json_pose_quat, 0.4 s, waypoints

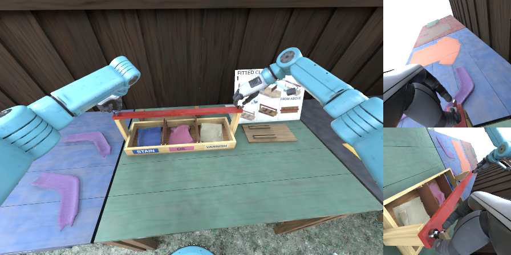R 637 -271 1013, 34 3 -94, -9 100 0, 12, tips 15 27 124, 15 66 125, 6 43 74. L 641 280 1014, 33 8 -94, 23 -97 0, 11, tips 15 -28 124, 15 -65 125, 6 -43 74. Base. Head -5 45. Camera 147 -8 1374, 70 -6 -71, -9 -100 0
{"right": {"position": [0.637, -0.271, 1.013], "rotation": [0.172, -0.045, 0.984, 0.009], "gripper": 0.012, "thumb": [0.015, 0.027, 0.124], "index": [0.015, 0.066, 0.125], "middle": [0.006, 0.043, 0.074]}, "left": {"position": [0.641, 0.280, 1.014], "rotation": [0.020, -0.979, -0.114, -0.169], "gripper": 0.011, "thumb": [0.015, -0.028, 0.124], "index": [0.015, -0.065, 0.125], "middle": [0.006, -0.043, 0.074]}, "base": [0.000, 0.000, 0.000], "head": [-0.089, 0.789]}

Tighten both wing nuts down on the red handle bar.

{"right": {"position": [0.635, -0.271, 1.004], "rotation": [0.172, -0.048, 0.984, 0.006], "index": [0.015, 0.067, 0.126], "middle": [0.006, 0.044, 0.074]}, "left": {"position": [0.639, 0.280, 1.004], "rotation": [0.021, -0.979, -0.114, -0.167], "gripper": 0.012, "thumb": [0.015, -0.027, 0.124], "index": [0.015, -0.066, 0.125]}, "head": [-0.078, 0.789]}
